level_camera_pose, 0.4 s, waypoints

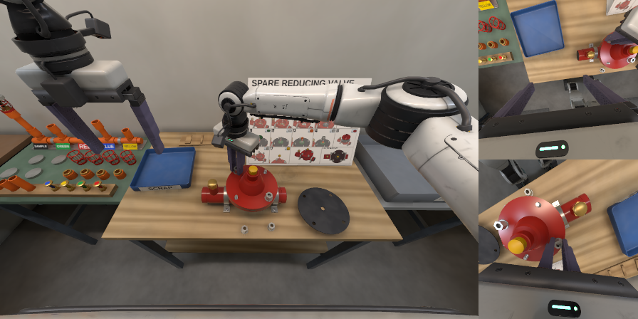R -9 437 349, 0 100 0, -82 0 58, 18. L -249 246 260, 0 100 0, 100 0 -1, 128. Base. Head 0 48. Camera 565, 0 74 67, 100 0 0
R498609337500600500418500558018 L438562315500600500600500499128 B500500500 E500500

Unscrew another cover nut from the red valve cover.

R498609337500600500406500467000
